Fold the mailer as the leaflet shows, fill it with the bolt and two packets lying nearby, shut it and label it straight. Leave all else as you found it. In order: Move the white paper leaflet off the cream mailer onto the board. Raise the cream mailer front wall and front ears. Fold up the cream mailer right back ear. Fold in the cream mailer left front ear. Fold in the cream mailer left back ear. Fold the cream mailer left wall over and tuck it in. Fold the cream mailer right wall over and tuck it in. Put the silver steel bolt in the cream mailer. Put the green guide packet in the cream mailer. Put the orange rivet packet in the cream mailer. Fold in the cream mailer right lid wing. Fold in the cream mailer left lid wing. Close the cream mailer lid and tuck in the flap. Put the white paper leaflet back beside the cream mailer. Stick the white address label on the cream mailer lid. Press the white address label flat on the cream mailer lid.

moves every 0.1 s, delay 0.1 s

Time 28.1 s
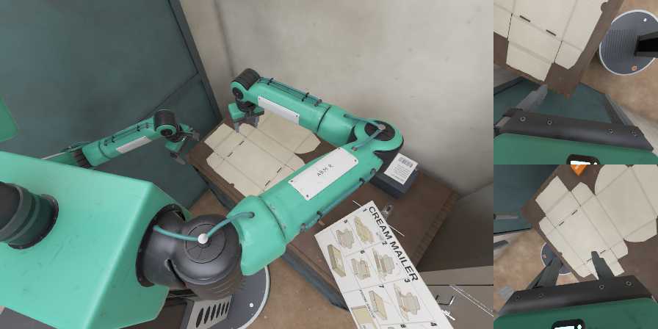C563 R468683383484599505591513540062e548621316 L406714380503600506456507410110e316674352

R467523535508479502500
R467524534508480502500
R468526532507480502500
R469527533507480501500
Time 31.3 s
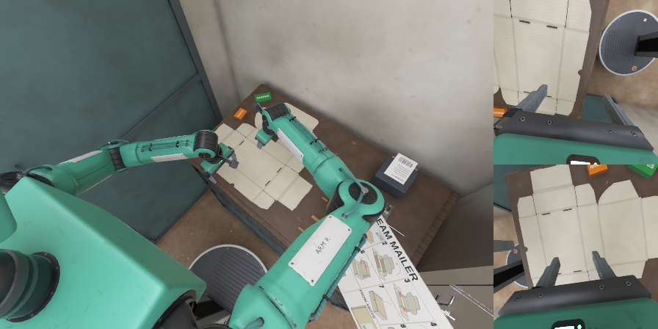C563 R486708383477595520567500575065e538636287 L445714354505600505433507426110e351674353

R500507498e498509501 L500507498e501508500
R500515498e498517501 L500515499e501516501
R500522499e498522501 L500522499e501521500
R500524500e497523501 L500524500e501521499
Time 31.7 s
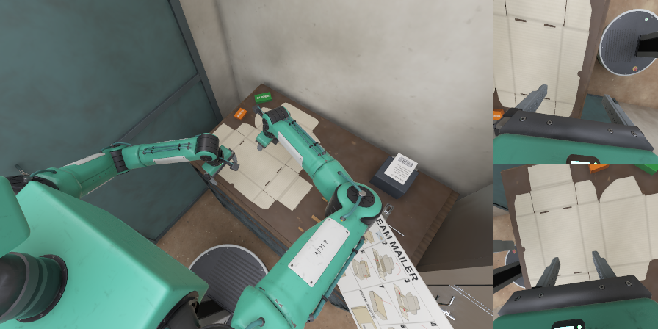C563 R486713382477595521567500575065e538640287 L445719354505600505433507426110e351678353

R500521499e497522501 L500521499e501520500
R500519498e498521501 L499519498e501519501
R500517498e499520501 L499518498e501519501
R500518498e498520501 L500518499e502520501
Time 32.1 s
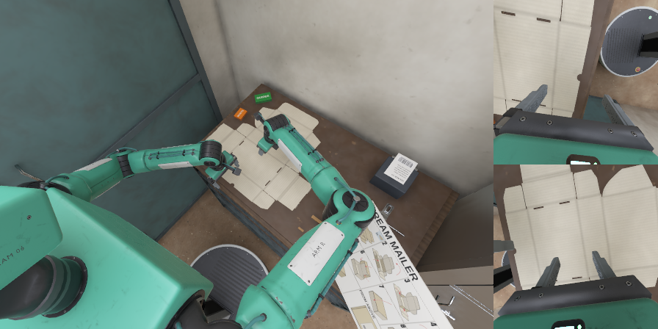C563 R486723382477595521567500575065e537650287 L445729354505600505433507426110e351687352

R500519499e498521501 L500519500e502520501
R500517499e499520502 L500518499e502520501
R499511499e500516502 L500511499e502518502
L500503499
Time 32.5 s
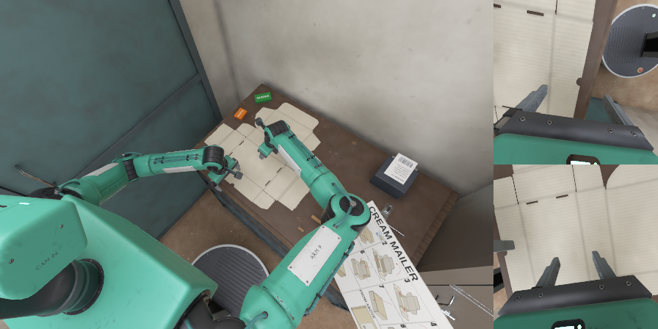C563 R486731382477595521567500575065e538659287 L445737354505600505433507426110e351696352

hold
hold
hold
R500500499
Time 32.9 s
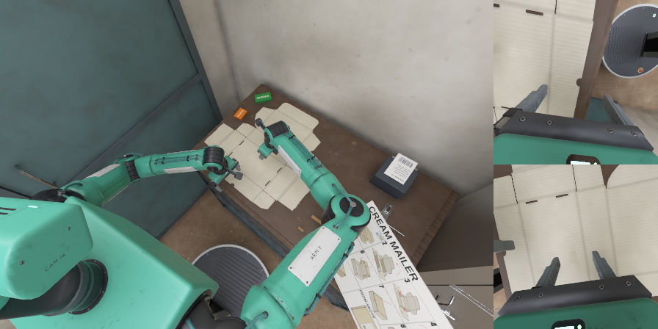C563 R486731382477595521567500575065e538660287 L445737354505600505433507426110e351698353

L498498501500500500460
L491492509
L486486515500500500460
L488489512
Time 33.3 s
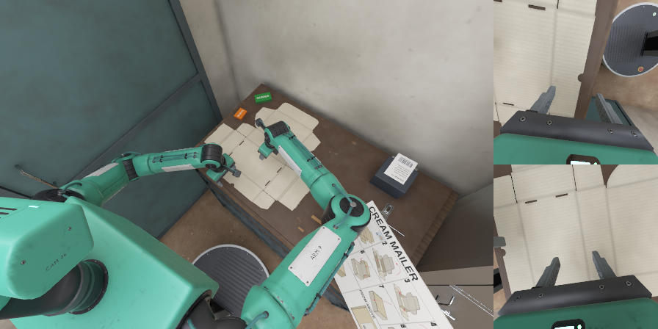C563 R486732382477595521567500575065e538660287 L443735357505600505433507426068e349697354

L493494506
L498497502
hold
hold
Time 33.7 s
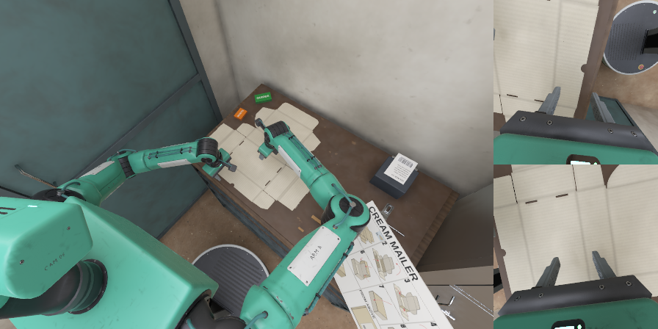C563 R486732382477595521567500575065e538660287 L440733360505600505433507426060e346695355

hold
hold
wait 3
R502519500 L501518502
R504537502 L502534505
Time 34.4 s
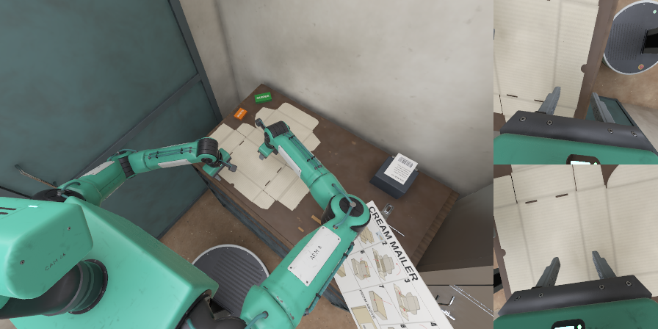C563 R486732383477595521567500575065e538660287 L441734360505600505433507426060e346695355

R503533500 L501533504
R501517499 L501522502
R500507498 L500511499
R500503497500500500503 L500503498
